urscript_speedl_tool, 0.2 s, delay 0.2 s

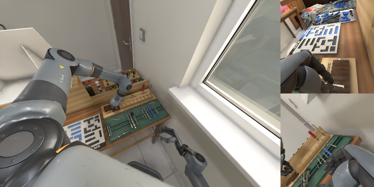R 126 609 209, -95 18 26, 29 16 94, 30, tips 17 23 123, 26 70 125, 6 70 124, -15 70 121. L -204 611 433, -20 94 27, 55 -12 83, 0, tips 16 -38 123, 24 -53 126, 6 -44 69, -13 -41 61. Base. Head 20 48. Camera 666, 0 74 67, 100 0 0

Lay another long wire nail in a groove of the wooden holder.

speedl(in_tool([0.000, 0.000, 0.000, 0.00, 0.00, 0.00]), a=5) # right
rq_move(173) # right
set_thumb([0.000, 0.000, 0.000]) # right
set_index([0.000, 0.000, 0.000]) # right
set_middle([0.000, 0.000, 0.000]) # right
set_ring([0.000, 0.000, 0.000]) # right
speedl(in_tool([-0.003, 0.000, 0.022, 0.00, 0.00, 0.00]), a=5) # left
rq_move(255) # left
set_thumb([0.000, 0.000, 0.000]) # left
set_index([0.000, 0.000, 0.000]) # left
set_middle([0.000, 0.000, 0.000]) # left
set_ring([0.000, 0.000, 0.000]) # left
set_base([0.000, 0.000, 0.00])
set_head([0.00, 0.00])
